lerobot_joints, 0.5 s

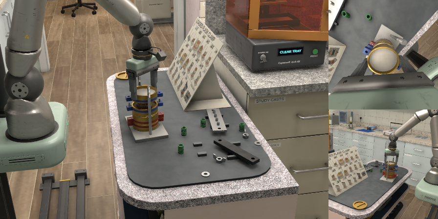R joints 6 9 15 127 -3 45 60, 409 51 148, 0 0 -100, -75 -66 0, 87. Torso joints 481. Base. Camera 283 -1300 741, 13 89 -44, 99 -15 -3
{"j1.pos": 6.4, "j2.pos": 8.8, "j3.pos": 15.2, "j4.pos": 127.0, "j5.pos": -3.2, "j6.pos": 44.8, "j7.pos": 59.8, "grip.pos": 79, "t1.pos": 481.0, "forward.pos": 0.0, "left.pos": 0.0, "turn_left.pos": 0.0}

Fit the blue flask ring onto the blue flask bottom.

{"j1.pos": 6.2, "j2.pos": 9.1, "j3.pos": 15.2, "j4.pos": 127.3, "j5.pos": -3.5, "j6.pos": 44.2, "j7.pos": 60.3, "grip.pos": 71, "t1.pos": 481.2, "forward.pos": 0.0, "left.pos": -0.1, "turn_left.pos": 0.0}
